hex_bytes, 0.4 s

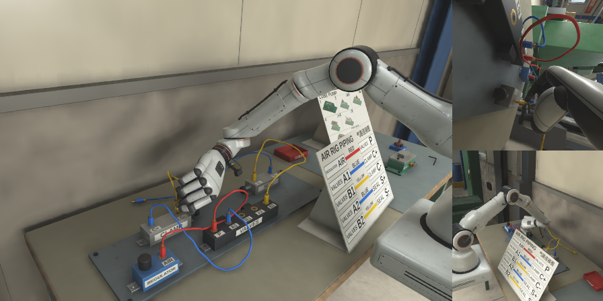R -119 538 783, -83 52 -20, 22 -1 -97, 0, tips 25 45 156, 27 73 158, 7 57 91, -14 59 85, -30 57 77. Base. Camera 627, 2 42 91, 100 -5 0

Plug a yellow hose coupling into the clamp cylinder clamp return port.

86D7F88438147FF811FFF800800800800800800800800800800800800800800800800800800
